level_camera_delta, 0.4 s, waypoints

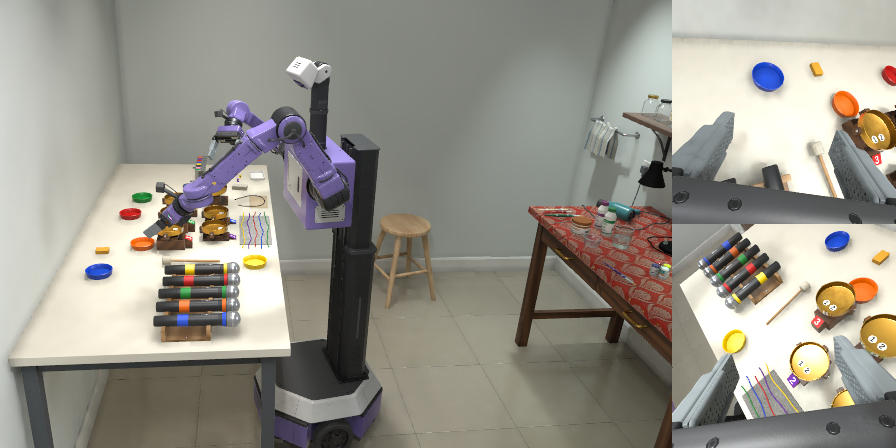R -387 713 2262, -17 66 -73, -92 16 36, 94. L -515 803 1796, -70 64 32, 27 -18 94, 94. Base. Camera 1025, 2 39 92, 100 -6 0

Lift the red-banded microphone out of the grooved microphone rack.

R500500500 L502600536492482488500 B500500500
